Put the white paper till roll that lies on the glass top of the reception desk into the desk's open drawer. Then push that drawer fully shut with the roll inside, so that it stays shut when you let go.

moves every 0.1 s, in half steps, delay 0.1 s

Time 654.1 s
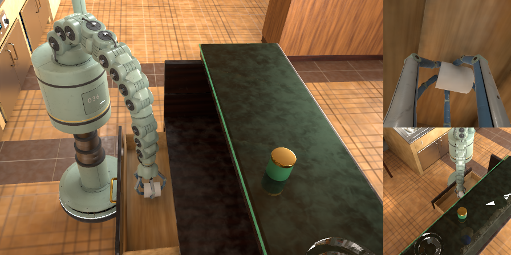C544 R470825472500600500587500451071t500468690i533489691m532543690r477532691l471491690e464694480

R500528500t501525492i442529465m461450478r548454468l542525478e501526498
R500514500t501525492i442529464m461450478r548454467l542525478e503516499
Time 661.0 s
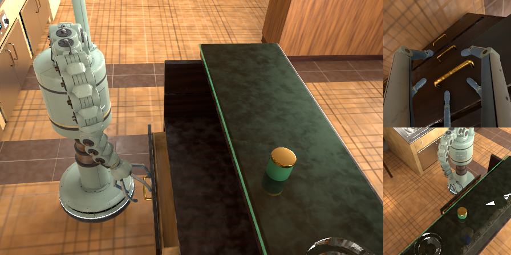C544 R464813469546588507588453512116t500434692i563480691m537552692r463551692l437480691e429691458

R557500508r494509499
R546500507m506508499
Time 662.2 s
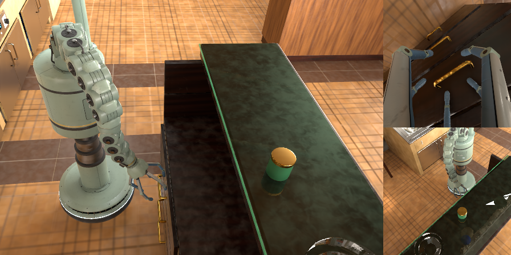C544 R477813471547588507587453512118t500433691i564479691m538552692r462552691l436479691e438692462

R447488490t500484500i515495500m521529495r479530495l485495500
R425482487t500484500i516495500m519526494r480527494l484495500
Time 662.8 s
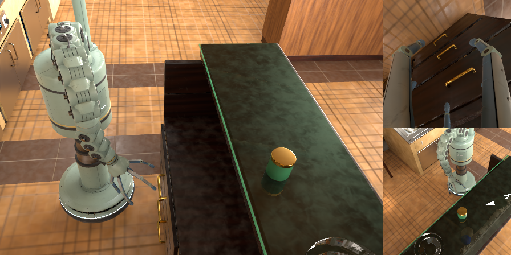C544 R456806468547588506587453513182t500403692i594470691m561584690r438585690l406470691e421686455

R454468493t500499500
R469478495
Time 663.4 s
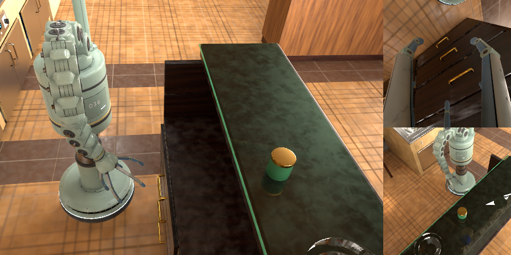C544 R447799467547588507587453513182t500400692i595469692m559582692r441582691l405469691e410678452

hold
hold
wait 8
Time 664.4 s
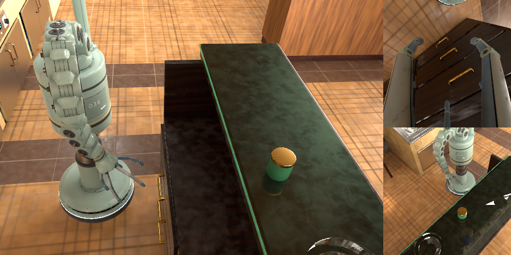C544 R447799467547588507587453513182t500400692i595469692m559582692r441582691l405469691e410678452

hold
hold
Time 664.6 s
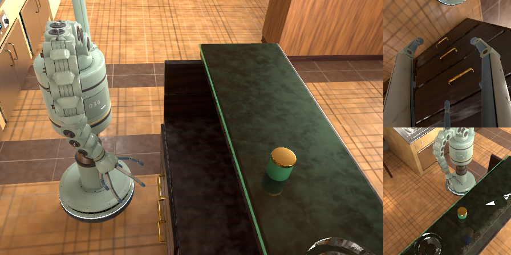C544 R447799467547588507587453513182t500400692i595469692m559582692r441582691l405469691e410678452

done
